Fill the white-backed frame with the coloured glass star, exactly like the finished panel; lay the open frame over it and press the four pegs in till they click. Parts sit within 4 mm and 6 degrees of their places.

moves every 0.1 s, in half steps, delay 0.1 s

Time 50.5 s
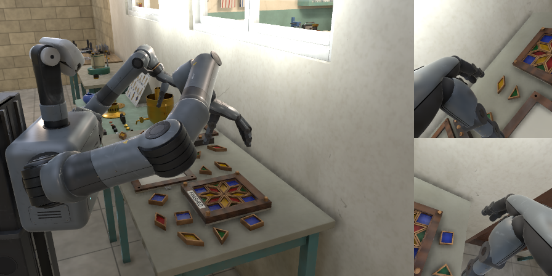C522 R514602508500600500600500507096t517487622i529606624m506607625r482607621e481570418 L466605614500600499400500492096t517513622i529394623m506393625r482393621e377618608

hold
Lm500502500
Lm500519499r501511501
Lm500544486r504542495
Li500501500m500554464r505562468
Lm500540458r503550450
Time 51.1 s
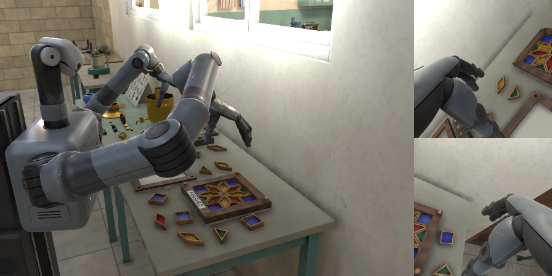C522 R514602508500600500600500507096t517487622i529606624m506607625r482607621e481570418 L466605614500600499400500492080t517513622i529395624m506439608r486439612e377618608

Lm500517470r501522458
hold
Lm500501494r500501493
Lm500500496r500499495
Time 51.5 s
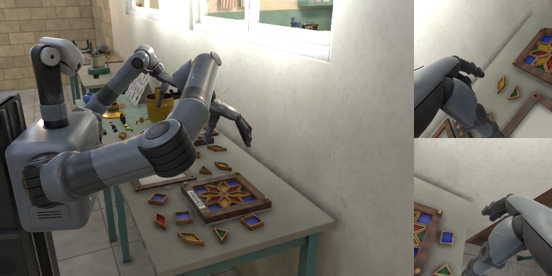C522 R514602508500600500600500507096t517487622i529606624m506607625r482607621e481570418 L466605614500600499400500492071t517513622i529395624m506456579r487461571e377618608

Rm500498500 Lm500500497
Rm500481499r501490501
Rm500456486r504458495
Ri500499500m500446464r505437468
